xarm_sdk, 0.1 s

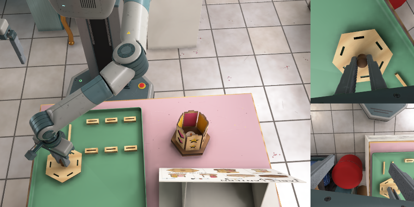R 495 -169 1148, 0 0 -100, 0 100 0, 128. L 739 42 880, 0 0 -100, -34 -94 0, 22. Base. Camera 1227 446 2055, -55 -7 -83, -11 99 -1
right.set_servo_cartesian([494.9, -169.5, 1148.1, 180.0, -0.1, 180.0])
right.set_gripper_position(850)
left.set_servo_cartesian([739.0, 42.1, 879.6, 179.9, -0.3, -19.9])
left.set_gripper_position(148)
base.move(0.0, 0.0, 0.0)

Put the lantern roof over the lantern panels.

right.set_servo_cartesian([494.6, -169.6, 1148.2, 180.0, -0.1, 180.0])
left.set_servo_cartesian([732.3, 61.2, 903.6, 180.0, -0.2, -20.7])
left.set_gripper_position(67)
